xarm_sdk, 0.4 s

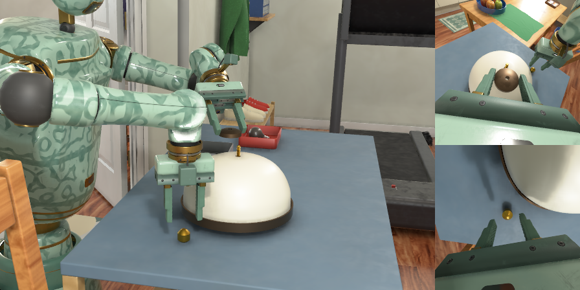R 490 -318 57, 0 0 -100, 92 39 0, 50. L 547 -116 187, 39 -71 -59, -87 -49 1, 50. Base. Camera 732 -1356 526, -16 94 -29, 98 17 2
right.set_servo_cartesian([489.7, -317.8, 57.4, -179.8, 0.0, 112.8])
right.set_gripper_position(384)
left.set_servo_cartesian([547.3, -115.7, 187.3, 179.4, -53.8, -60.5])
left.set_gripper_position(387)
base.move(0.0, 0.0, 0.0)

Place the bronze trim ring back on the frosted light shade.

right.set_servo_cartesian([489.7, -317.9, 57.3, -179.8, 0.0, 112.8])
left.set_servo_cartesian([558.6, -132.3, 188.5, 179.4, -53.8, -60.5])
left.set_gripper_position(357)
base.move(0.0, -0.1, 0.0)
